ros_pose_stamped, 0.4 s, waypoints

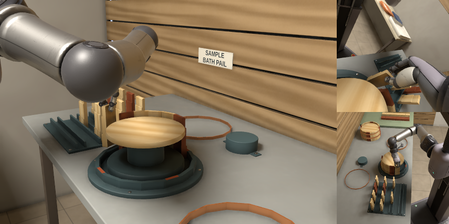R 279 -231 135, 0 6 -100, 10 99 6, 4, tips 12 30 104, 20 46 106, 5 46 106, -9 36 47. Base. Camera -395 -772 380, 84 46 -29, 48 -88 0
pose: {position: {x: 0.2790, y: -0.2305, z: 0.1346}, orientation: {x: 0.048, y: 0.998, z: 0.030, w: 0.001}}
gripper: {position: 0.0037}
thumb: {thumb_x: 0.0124, thumb_y: 0.0299, thumb_z: 0.1045}
index: {index_x: 0.0196, index_y: 0.0463, index_z: 0.1058}
middle: {middle_x: 0.0054, middle_y: 0.0462, middle_z: 0.1056}
ring: {ring_x: -0.0091, ring_y: 0.0357, ring_z: 0.0467}
base: {forward: 0.0000, left: 0.0000, turn_left: 0.000}

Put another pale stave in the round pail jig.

pose: {position: {x: 0.2763, y: -0.2435, z: 0.1319}, orientation: {x: 0.039, y: 0.999, z: 0.020, w: 0.000}}
gripper: {position: 0.0000}
thumb: {thumb_x: 0.0143, thumb_y: 0.0409, thumb_z: 0.1006}
index: {index_x: 0.0184, index_y: 0.0411, index_z: 0.1035}
middle: {middle_x: 0.0046, middle_y: 0.0418, middle_z: 0.1033}
ring: {ring_x: -0.0091, ring_y: 0.0358, ring_z: 0.0466}
base: {forward: -0.0002, left: -0.0001, turn_left: 0.000}
